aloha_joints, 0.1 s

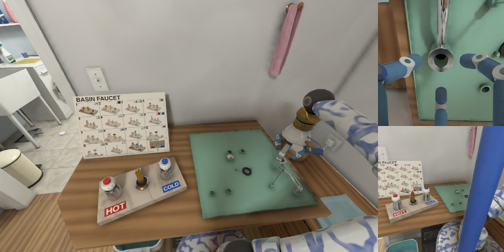R joints 101 50 96 93 -49 92 -66, 364 -315 101, 0 0 -100, 49 87 0, 57, tips 0 -36 147, 32 18 147, -32 19 147. Torso joints 375. Base. Camera 25 139 571, 77 -11 -62, -14 -99 0
[1.768, 0.866, 1.667, 1.621, -0.862, 1.610, -1.160, 0.40, 0.000, -0.036, 0.147, 0.032, 0.018, 0.147, -0.032, 0.019, 0.147, 0.375, 0.000, 0.000, 0.000]

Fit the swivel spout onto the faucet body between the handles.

[1.770, 0.871, 1.663, 1.635, -0.865, 1.598, -1.158, 0.40, 0.000, -0.036, 0.147, 0.031, 0.019, 0.147, -0.032, 0.019, 0.147, 0.375, 0.000, 0.000, 0.000]
